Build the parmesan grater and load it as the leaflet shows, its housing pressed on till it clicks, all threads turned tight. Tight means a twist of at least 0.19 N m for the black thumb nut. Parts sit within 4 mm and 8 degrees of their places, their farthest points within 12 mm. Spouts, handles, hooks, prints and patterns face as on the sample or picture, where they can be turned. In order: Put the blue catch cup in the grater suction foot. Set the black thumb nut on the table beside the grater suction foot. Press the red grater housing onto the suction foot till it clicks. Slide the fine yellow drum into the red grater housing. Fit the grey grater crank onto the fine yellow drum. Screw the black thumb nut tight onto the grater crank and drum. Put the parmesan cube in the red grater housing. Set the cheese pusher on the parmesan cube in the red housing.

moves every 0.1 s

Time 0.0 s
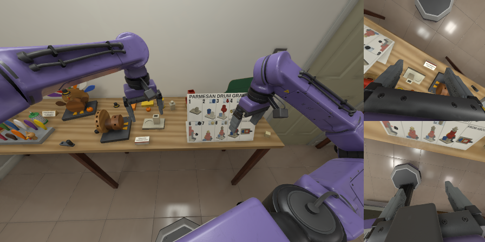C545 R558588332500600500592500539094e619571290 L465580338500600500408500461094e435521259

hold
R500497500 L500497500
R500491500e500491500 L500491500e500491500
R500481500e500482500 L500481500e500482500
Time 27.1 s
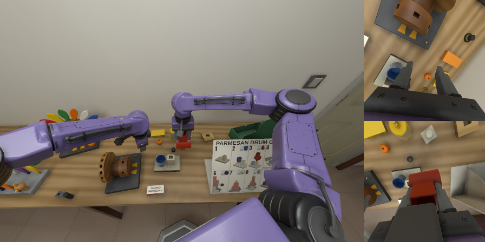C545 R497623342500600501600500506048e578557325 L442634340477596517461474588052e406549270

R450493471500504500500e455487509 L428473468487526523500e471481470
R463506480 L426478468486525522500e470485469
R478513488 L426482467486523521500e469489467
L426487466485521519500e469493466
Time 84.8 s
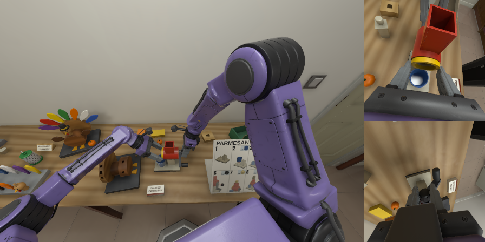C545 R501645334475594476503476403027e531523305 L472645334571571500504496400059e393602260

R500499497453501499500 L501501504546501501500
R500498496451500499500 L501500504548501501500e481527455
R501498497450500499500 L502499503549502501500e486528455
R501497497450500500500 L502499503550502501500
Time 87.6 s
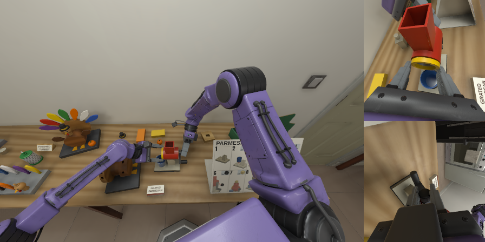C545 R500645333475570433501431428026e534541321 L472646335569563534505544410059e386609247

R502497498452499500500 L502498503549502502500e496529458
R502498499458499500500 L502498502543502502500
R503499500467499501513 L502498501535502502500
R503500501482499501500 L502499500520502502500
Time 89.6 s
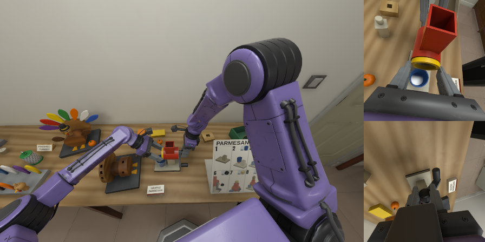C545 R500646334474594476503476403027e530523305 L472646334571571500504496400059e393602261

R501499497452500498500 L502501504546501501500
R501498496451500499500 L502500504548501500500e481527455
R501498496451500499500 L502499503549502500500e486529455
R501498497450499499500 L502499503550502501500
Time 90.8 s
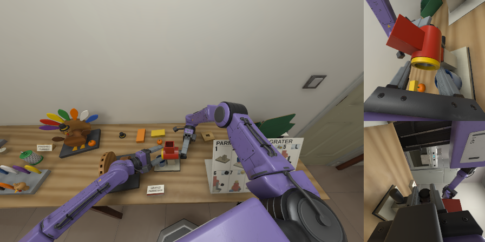C545 R500644332476522405500403478027e541573331 L472645336569536563502586448059e385619233

hold
R502501501504500500513 L501501500497501500500
R502501501511500500500 L501501499491501500500
R501501501523500501500 L501502499479501499500e500491515
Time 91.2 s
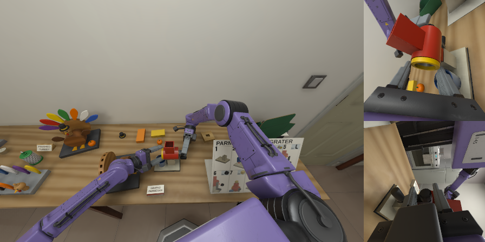C545 R501644332476525406500403474040e541571331 L472645336569538561502584446059e385618234

R499502501535500501500 L501503498468500499500
R500503502544500501500 L501503497460500499500
R502504503548499501500e477416462 L502503496456500499500e506476539
R504504505550499501500 L502502496454500499500e510476541
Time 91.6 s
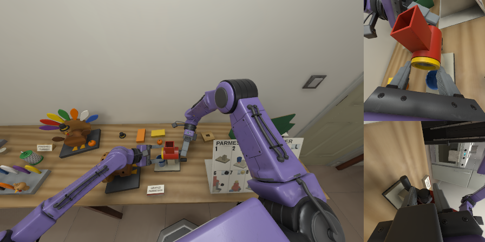C545 R500645332475564427502425434040e536548325 L472645335570559539503553415059e385612243

R504503506550499501500 L502502495453500499500e515477542
R503502506551500501500 L502502495453500499500e520477544
R504501506549500500500 L502501495455500500500e524479542
R505501505543500500500 L502501496460500500500e524483536
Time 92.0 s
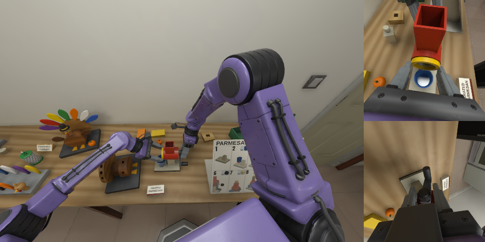C545 R500646333474592469503469405040e530527308 L472646334571570506503505400059e391605256

R505500504535500499461 L502500497468500500500
hold
R502500501507500499500 L502501499495500500500
R500500499487500500500 L502501500513500500500
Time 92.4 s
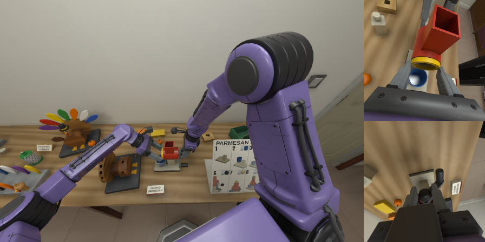C545 R501646334474596490503491400027e530520300 L472645333571570492503485401059e395601263

R499500497470500500500 L501501502529500500500e480514472
R499500496458500499500 L501502503541500500500
R499499496452500499500 L502501504546500500500
R499498496450500499500 L502500504549501500500e481527455
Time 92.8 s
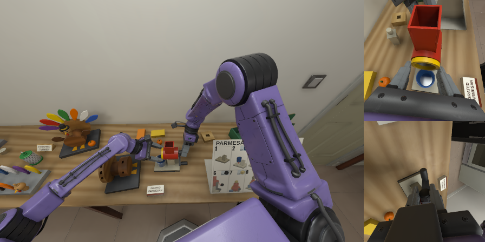C545 R500645333476584451502450413026e530530311 L471646334569569521503526403059e388605254

R499498496450500499500 L502499504549501500500e486530454
R500498496450500500500 L503499503549501500500e492532454
R500497497451500500500 L503498503548501500500
R501498498457500500500 L503498502543501500500
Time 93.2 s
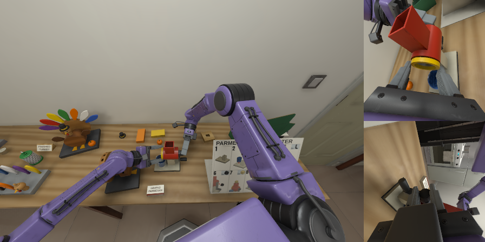C545 R500644332476547415500413451026e536553326 L471645336569551552503570428059e385613240

R501499499467499501513 L503498501535501500500
R501500499482499502500 L503499500520501500500
R502501500498499501500 L502500500504501500500
R501502500517500501500 L502502499485501500500e501494512
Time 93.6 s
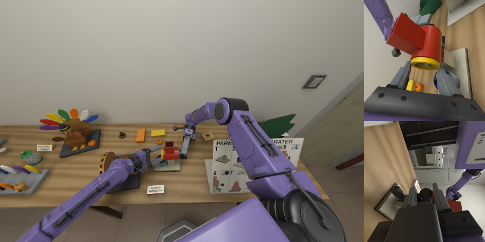C545 R500644332477531408501405468039e540568330 L472645336569540560503582443059e385618234

R501502501532500501500 L502502498470501500500
R501503502542500501500 L502503497460501499500
R503503504547500501500e479419462 L502503496456500499500e506477539
R503503505549500501500 L502502496454500499500e510477541
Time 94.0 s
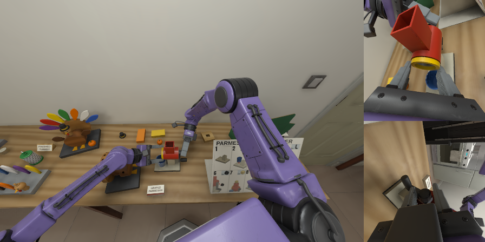C545 R500645332475565428502426432039e535547324 L472646335570560539503552415059e385612243

R503503506549499501500 L502502495454500500500e515478542
R503502506549499501500 L502501495454500499500e520478543
R504502506548500500500 L502501495455500499500e523479541
R504501505542500500500 L502501496460500499500e525483537
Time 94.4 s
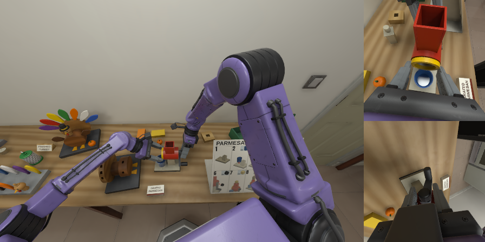C545 R500646333474590465503464407039e530527308 L472646334571570510504511401059e390605256

R504500504534500499461 L502500497468501499500e523487529
hold
R502499501506500499500 L502501499494500500500
R502500499486500500500 L502501500513500501500
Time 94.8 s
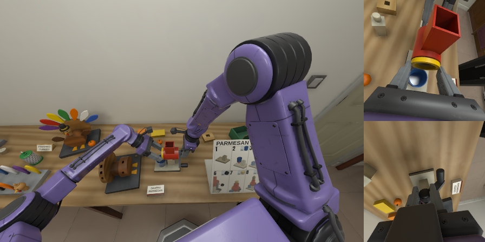C545 R500646334474596490503491400026e530520300 L472646333572569492503485401059e396602263

R501500497469500499500 L502501502529500501500e480512474
R501499497458500499500 L502501503541500501500
R501498497453500499500 L502501504546501501500e477524458
R501498496451500499500 L502500504549501501500e481527455
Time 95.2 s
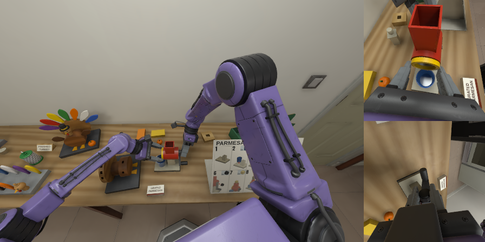C545 R500646333475587457502456410026e530530311 L472646334570569517504519402059e389605254

R501498497451500499500 L502499503550502501500e486529455
R501498497450499500500 L502498503550502501500
R502497498451499500500 L502498503549502501500e497529458
R502498499457498500500 L502498502543502502500
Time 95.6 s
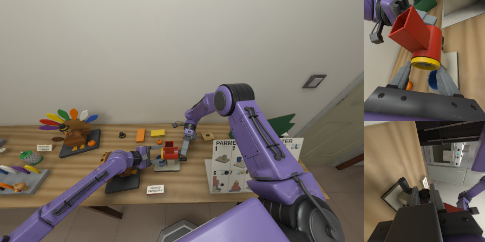C545 R500644332476547415500413451026e536553326 L471645336569550553504570429059e384613240

R503498500466498501500 L502498501535502502500
R503499500478499501500 L502499500524502502500
hold
hold
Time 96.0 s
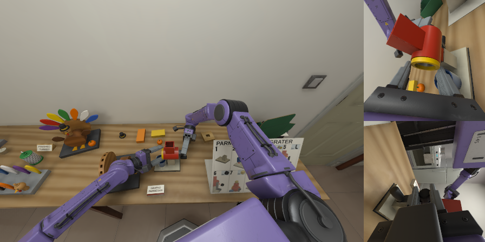C545 R500644332476526406500404474026e540570331 L472645336569536563503585448059e385618234

hold
hold
hold
R502500501502501501513 L501501500497501501500
R502501501505505502500 L501501499491501500500
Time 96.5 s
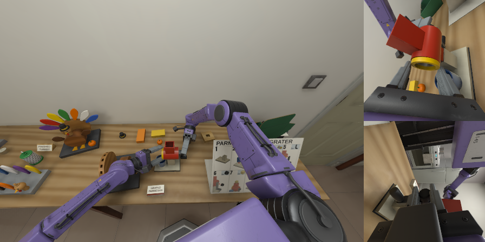C545 R500644332476525406501403474028e541571331 L472645336569536563502586448059e385618234

R501501501512511505500 L501502499479501500500e499491515
R500502500518517507500 L501503498468500499500
R500502500522521510500 L501503497460500499500
R501503501524523512500 L501503496456500499500e506476539
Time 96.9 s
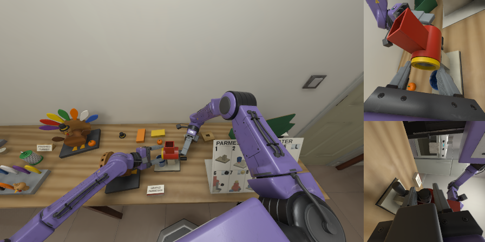C545 R500644332460536416502409460039e544559330 L472645336570552549503567426059e385614240

R501503502525523513500e521455488 L501502496454500500500e510476541
R501503502526522515500 L502502496453500500500e515477542
R499502502526521516500 L501502496453500500500e520478543
R499501502525519517500 L501501495455500499500e523479541
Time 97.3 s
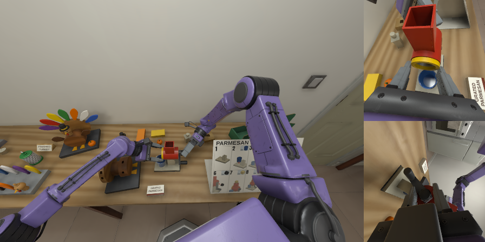C545 R499645332435547440503423436039e551546326 L472646335571568518503523403059e389606253

R499501502521516516500 L501501496460500499500e524483536
R500501502517512513461 L501500497468500500500e522487528
R500500501510508509500 L501500498481500500500
R499499500501504504500 L501500499495500500500
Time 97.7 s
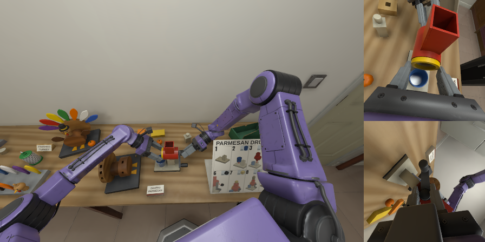C545 R499646332420546461502438422027e560543324 L472646333571570492503486401059e395602263

R499498499485502502500 L501501500513499500500
R499497499469501501500 L501501502529499500500
R499497499458501500500 L501501503541500500500e475519463
R500496498452501500500 L501501504547500500500
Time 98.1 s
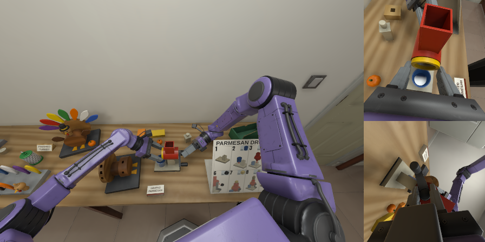C545 R499645332420538454502425434027e561550327 L472646334570571503504501400059e391603258

R500496498451501500500 L501500503549501500500e481527455
R500496499453501500500 L501499503547501501500
R500497500465501500500 L501499502535501501500
hold
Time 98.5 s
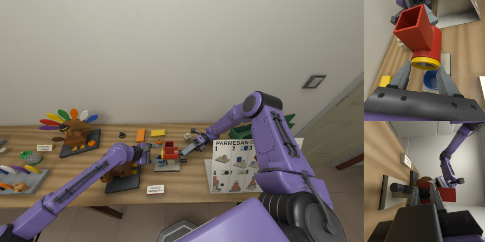C545 R499644332420509441500401484027e564565331 L472645335569560539503552415059e385610245

L501500500510501500500
hold
hold
hold
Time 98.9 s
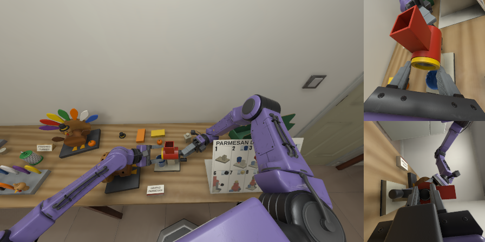C545 R499644332420505440500400492027e564567331 L472645335569557544503559419059e385611243

R500499501485501500500 L501500501516501500500e501513485
R500498501471501500500 L501499502529501500500
R500498501465501500500 L501499502535501501500
R500498501468501500500 L501498501532500501500
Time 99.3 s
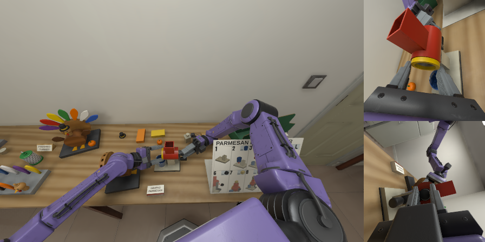C545 R499643332420495440499400509027e566574331 L472645336569549552502571430059e385615238

R500499501478501500500 L501499501523500500500
hold
L501500500506500500500
hold
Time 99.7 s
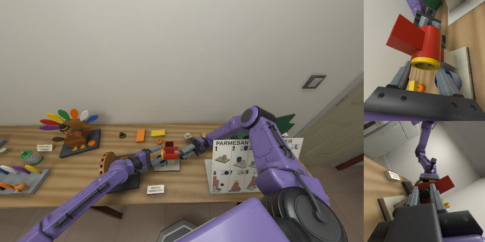C545 R499643332420482443499405532027e567579331 L472645336569537562502585448059e385618234

hold
hold
R500501501502501500513 L501501500497500500500
R500501501506501500500 L501501500491500499500e501499505
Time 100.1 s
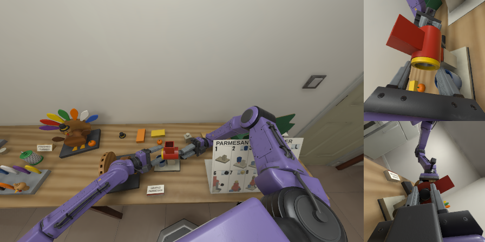C545 R499643332420482443499405532040e568579331 L472645336569537562502585447059e385618234

R500502500512501501500e493487502 L501502499479500499500
R500501499518500501500 L501503498468500499500
R501502499522500501500 L501503497460500499500
R501502501525500500500 L501503497456500499500e506476539
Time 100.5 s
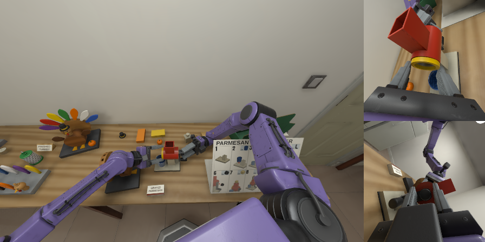C545 R499643332419492441500401514040e566575332 L472645336570554546503563422059e385614240

R501503501525500500500 L501502496454500499500
R501502501526500500500 L501502496454500499500e515477542
R501502500525499501500 L501501496454500499500e520478543
R500502500525499501500 L502501495455500499500e524481541
